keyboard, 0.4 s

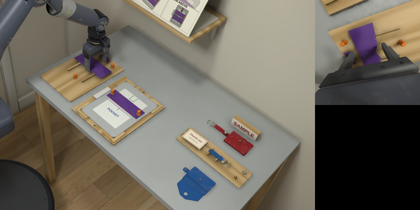R -112 1180 1319, 0 100 0, -68 0 -73, 83. Base. Camera 1212, 9 73 68, 99 -13 0

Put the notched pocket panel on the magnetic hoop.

> f10 x40
